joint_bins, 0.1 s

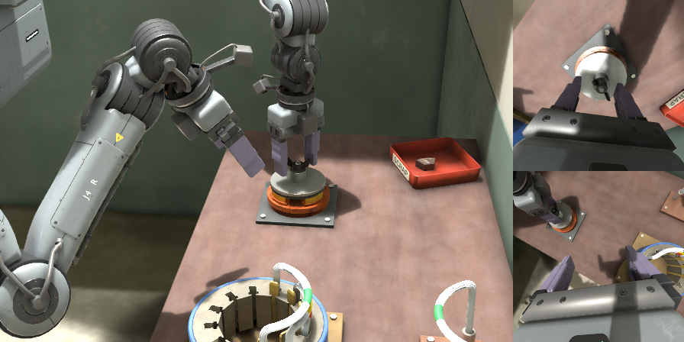R joints 19 4 -52 128 30 -110 171, 395 38 247, 39 31 -87, 61 -79 -1, 94. L joints 87 48 -108 102 -70 -6 95, 460 273 99, 0 0 -100, 74 67 0, 61. Torso joints 499. Base. Camera 579 -861 740, -15 85 -50, 99 15 -3

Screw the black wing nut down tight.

128 128 128 128 128 128 128 255 128 127 128 127 128 129 128 164 128 128 128 128
